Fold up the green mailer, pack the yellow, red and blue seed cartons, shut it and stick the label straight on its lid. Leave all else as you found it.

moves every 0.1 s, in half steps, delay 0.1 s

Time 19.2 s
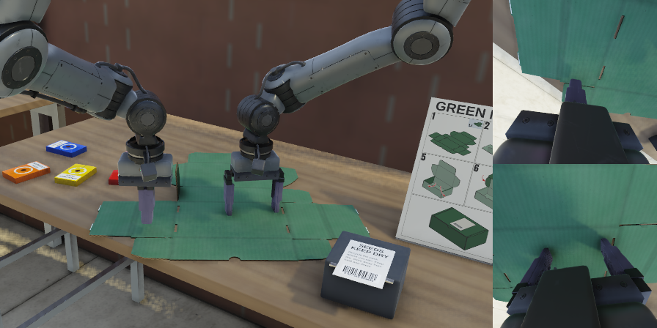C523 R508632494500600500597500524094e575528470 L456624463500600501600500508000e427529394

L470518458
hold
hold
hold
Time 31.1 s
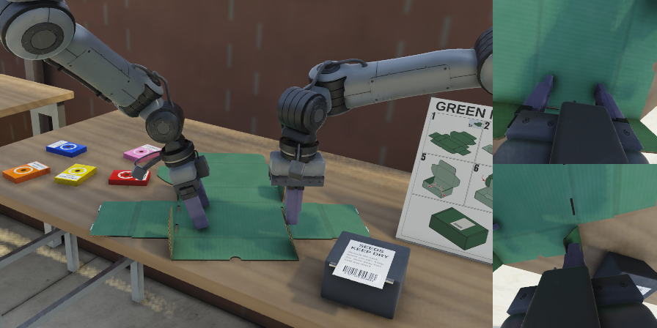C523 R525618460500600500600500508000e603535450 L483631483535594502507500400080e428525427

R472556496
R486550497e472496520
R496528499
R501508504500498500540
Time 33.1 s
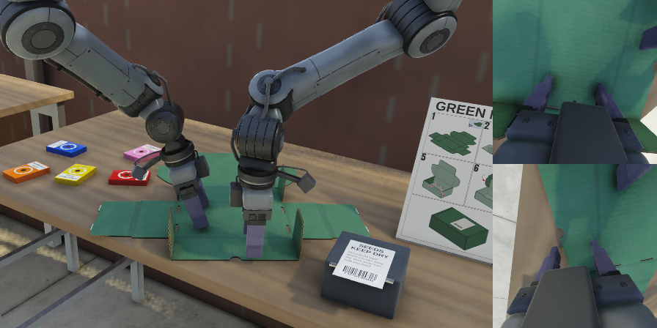C523 R508627453499600507492493599060e575525474 L483631483535594502507500400080e428525427

R501526498
R501516498
R502506501
R502504507
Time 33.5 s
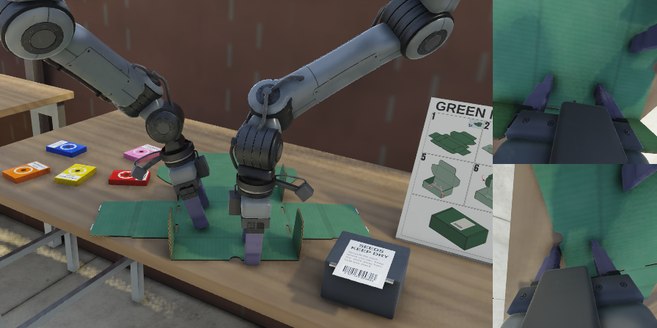C523 R508632453499600507492493599060e573526472 L483631483535594503507500400080e428525427

R502504513
R502502518502500501500
R502498513
R502494511
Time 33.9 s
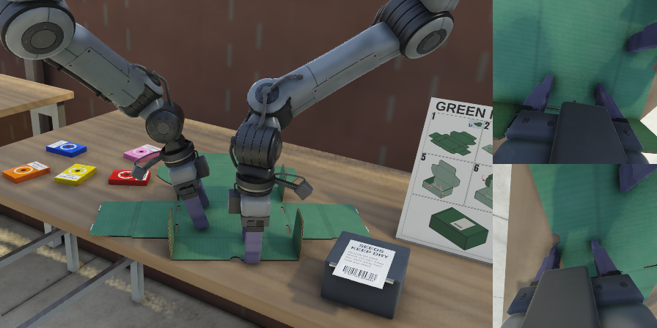C523 R508632454499600506491494599061e573526473 L483631483535594503507500400080e428525427

R502488513
R502484513
R503482516
R502480518
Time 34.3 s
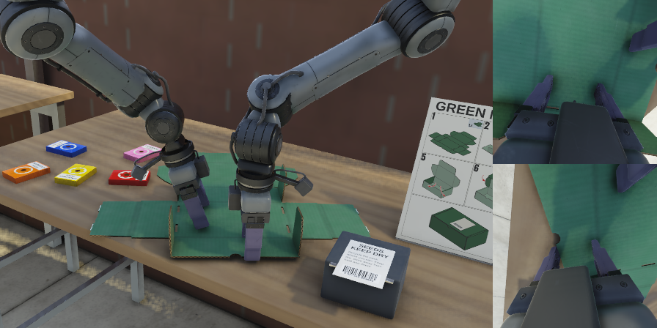C523 R508630455499600506491494599062e574525474 L483631483535594503507500400080e428525427

R502478520
R502478520
R500478523
R501478526
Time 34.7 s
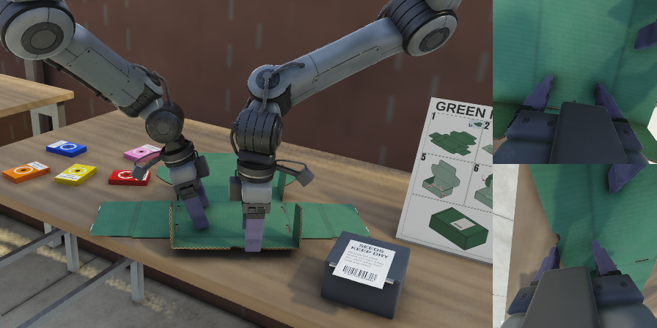C523 R508625456499600505491495599062e575525475 L483631483535594503508500400080e428525427

R500478530e502488518
R499480532
R500480536
R499480538
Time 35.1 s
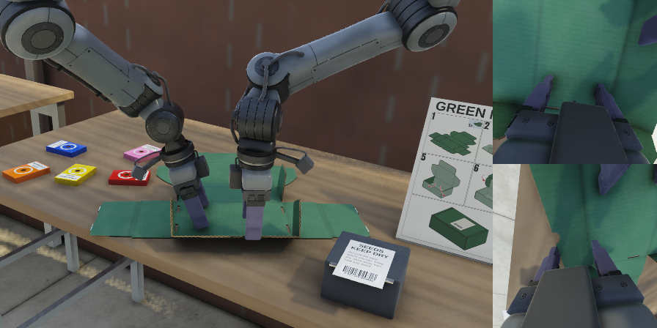C523 R508621458499600505491495599062e576523477 L483631483535594503508500400080e428525427

R500484542
R499488544508502501500
R499496551519502500500
R498508552529502502500
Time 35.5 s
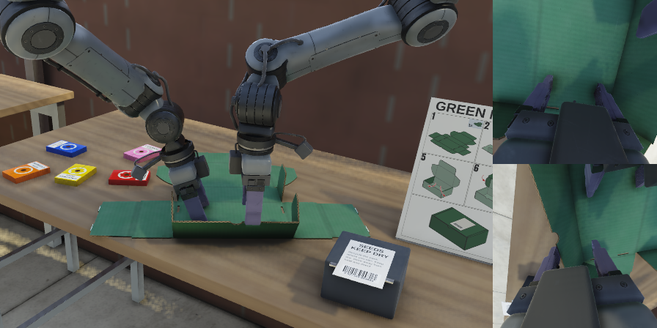C523 R507616463499600504491496600062e577521480 L483631483535594503508500400080e428525427

R498520552529502502500
R498536552524504504506
R500500500500500500510e500500500 L499500502500500500500
R500502494
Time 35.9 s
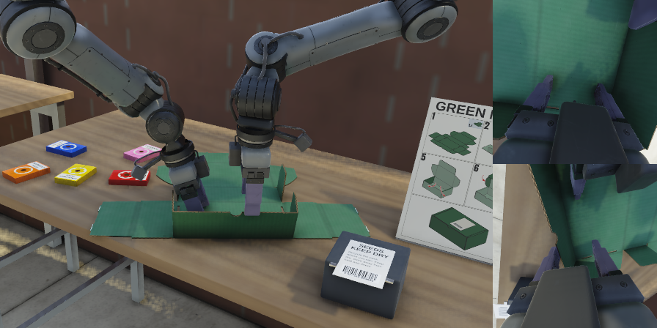C523 R507613468499599510490490599063e577520481 L483631483534594503508500400080e428524427

R495504496509498503503
hold
R499498502
hold
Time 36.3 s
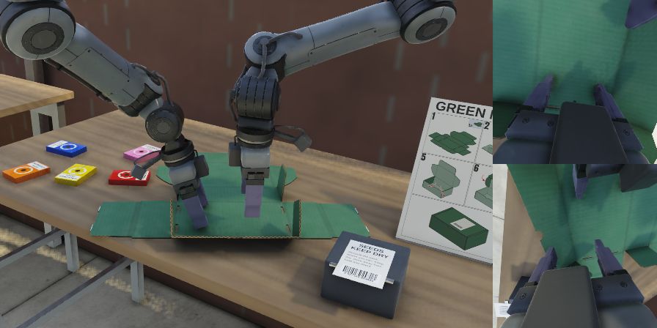C523 R507613467499600510490490599073e577520481 L483630484534594503508500400080e428525427

hold
R503504480498502499496 L499504497
R508508460 L499508497
R508516452 L498512495
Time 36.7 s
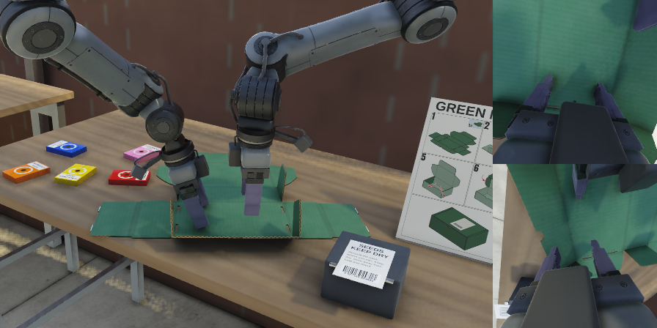C523 R507614464499600510491490599060e577522479 L483630484535594503508500400080e428524427

R508522458498500499500 L498516493
R505532468 L498520493
R504538478498502499500 L497524490
R503536486
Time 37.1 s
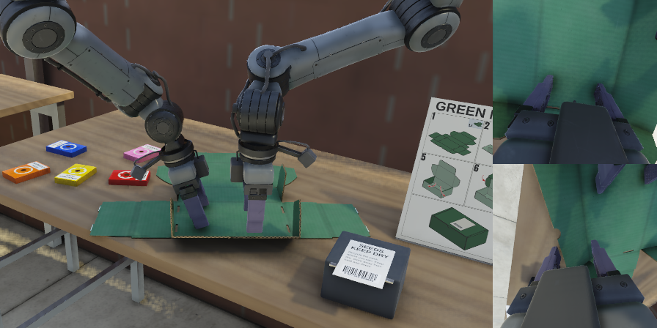C523 R508618457499600509491491599060e577524476 L483630484535594503508500400080e428524427

R501530496
R500518506
R499506515
R501494515
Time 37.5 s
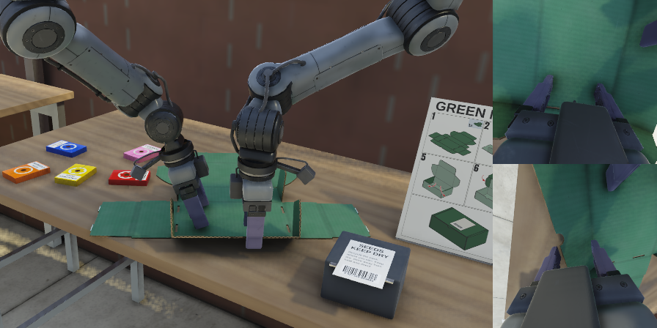C523 R508624456500600508492492599060e576525475 L483630484535594503508500400080e428524427

R502486513
R502482513
R500482517
R500482519
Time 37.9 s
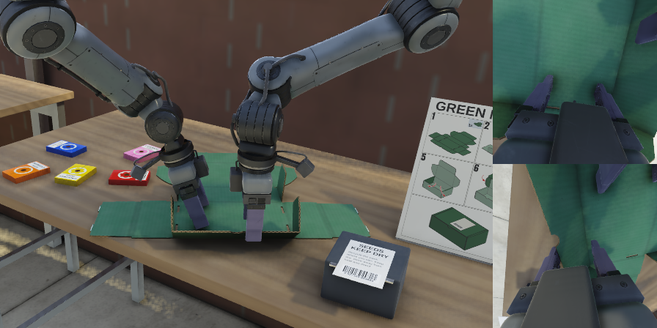C523 R508622459499600508492492599060e576524476 L483630484535594503508500400080e428524427

R499480521e498488516
R498480523504500501500
R498482525508500501500
R498482525513500500500
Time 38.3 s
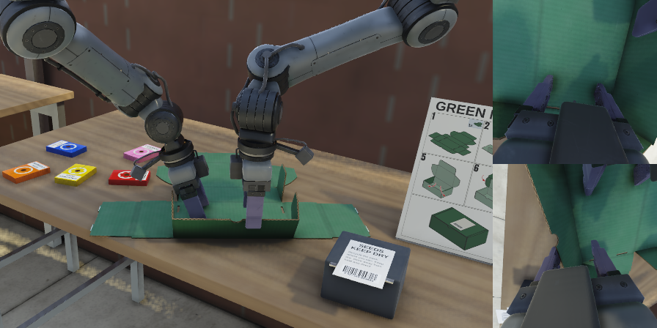C523 R508618464499600509492491599060e577522479 L483630484535594503508500400080e428524427

R499484527516500502500
R500488525515500501500
R499492521510500501500
R500496513
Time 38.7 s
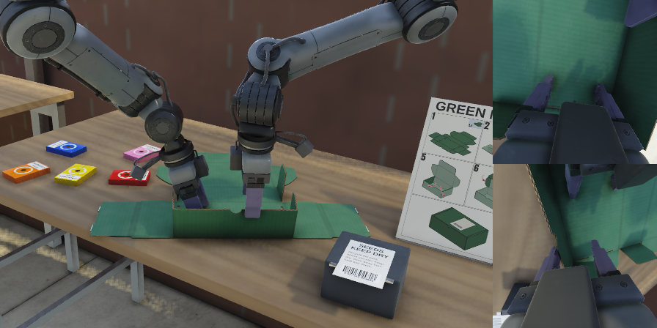C523 R507614469498598519492481598060e577520481 L483630484535594503508500400080e428524427

hold
R501498503
hold
hold
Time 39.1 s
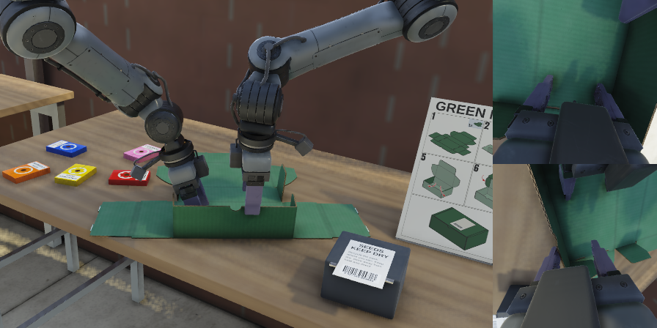C523 R507614471498598521491479597060e577520482 L483630484535594503508500400080e428524427

R502506507 L498524489
R502510513 L498526487
R502520513
R502530507
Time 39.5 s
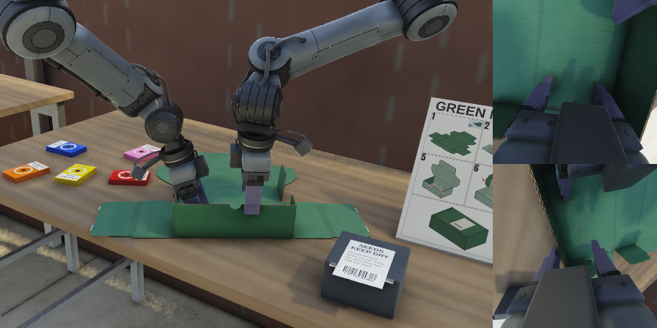C523 R507615473498598521491479597060e577519482 L483630484535594503508500400080e428524427

R503538503498500506500
R504542501493500513500
R506544502485498518500
R504546501479498522500
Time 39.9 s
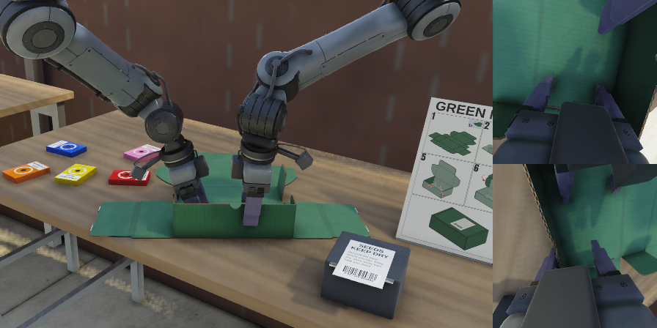C523 R507624473489598514492485599060e580519483 L483630484535594503508500400080e428524427

R503540503478498520500e525494509
R504534501479498512500
R503528503487498506500
R503526503
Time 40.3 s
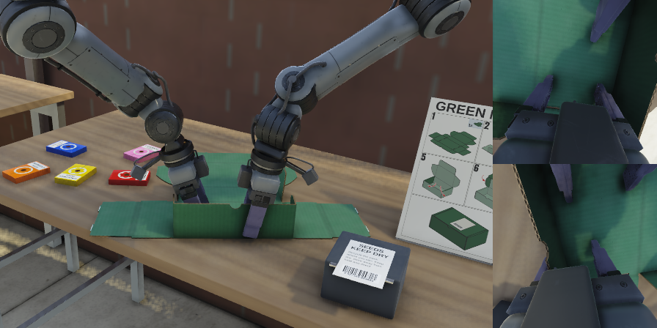C523 R507630473479598500492498600061e583518484 L483630484535594503508500400080e428524427

hold
hold
hold
R510520497 L497484490499500502510
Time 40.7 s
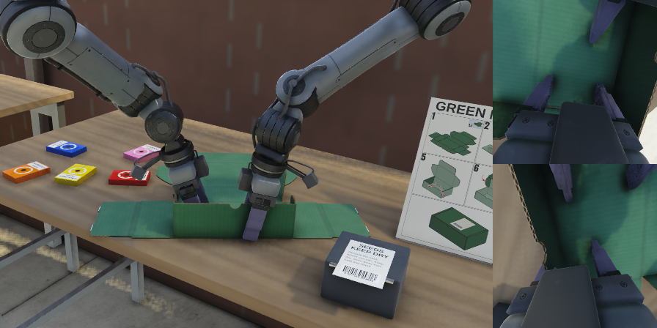C523 R507631473479598500491498600060e583519483 L483631484535594503508500400080e428524427

R513526492 L494440494
R513526492 L492406512500500506500
L488406521497500516500
L477430543495500521500
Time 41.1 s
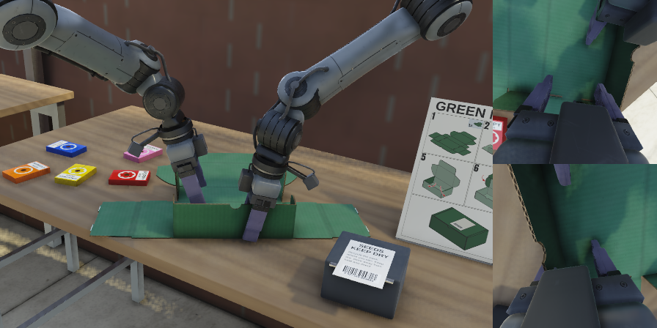C523 R507631473478598502491496600061e584519483 L481617484531595502508499400088e422522425

R513526492 L460456566494500523500
L451474580494500523500
L451490580492500523500
L456516571492500523500
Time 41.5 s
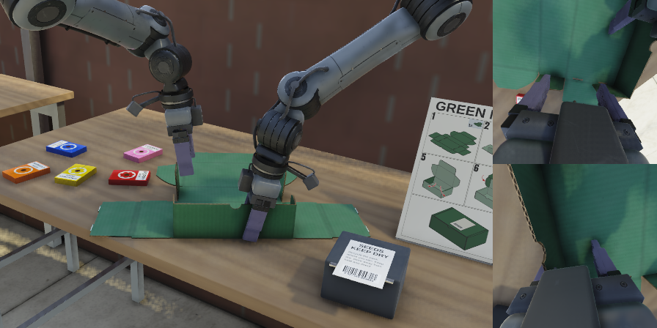C523 R507631473478598502491496600061e584519483 L472608499514599498509496400090e425517438

L467542558495500521500
L481572531497500516500
L494586506
L501560485
